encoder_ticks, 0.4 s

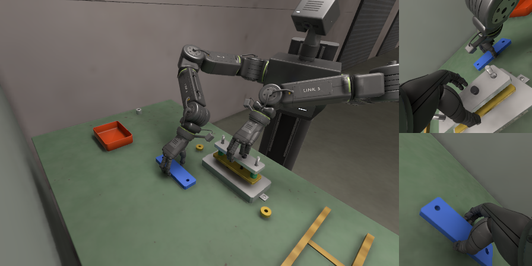R joints 106 44 -123 93 61 -55 81, 620 -256 864, 0 0 -100, 95 -30 0, 43, tips 13 12 105, 20 68 105, 4 67 106, -8 36 47, -18 35 43. L joints 114 10 -112 99 73 -58 81, 519 -76 949, 0 0 -100, -95 30 0, 63, tips 12 -1 104, 20 -77 105, 5 -76 106, -9 -34 55, -18 -33 50. Torso joints 640. Camera 1062 68 1368, -74 -40 -54, -51 86 7
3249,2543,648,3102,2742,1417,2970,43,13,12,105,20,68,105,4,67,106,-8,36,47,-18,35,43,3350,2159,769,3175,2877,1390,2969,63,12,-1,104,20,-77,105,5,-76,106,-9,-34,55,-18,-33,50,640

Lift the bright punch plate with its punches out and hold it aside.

3248,2542,649,3101,2742,1416,2970,28,15,34,99,20,56,103,4,56,102,-8,35,47,-18,35,43,3349,2160,768,3176,2875,1390,2970,57,12,-6,104,20,-72,105,6,-72,105,-9,-34,55,-18,-33,50,640
